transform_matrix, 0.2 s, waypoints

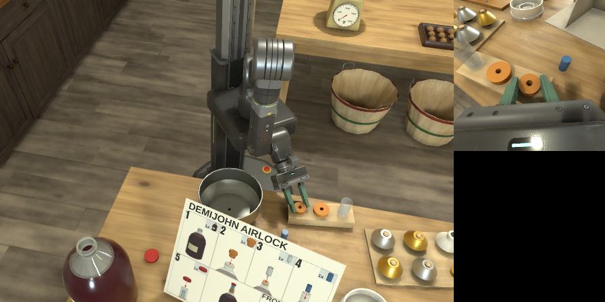R 497 -72 49, 82 -2 -58, -2 -100 0, 39. Base. Camera 1065 -638 1118, -60 31 -73, 43 90 3
matrix: 0.578 -0.021 0.816 0.497 -0.014 -1.000 -0.016 -0.072 0.816 -0.002 -0.578 0.049; gripper: 0.039
base: 0.000 0.000 0.000

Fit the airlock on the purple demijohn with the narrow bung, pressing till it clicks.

matrix: 0.577 -0.043 0.815 0.497 -0.027 -0.999 -0.033 -0.075 0.816 -0.002 -0.578 0.079; gripper: 0.029
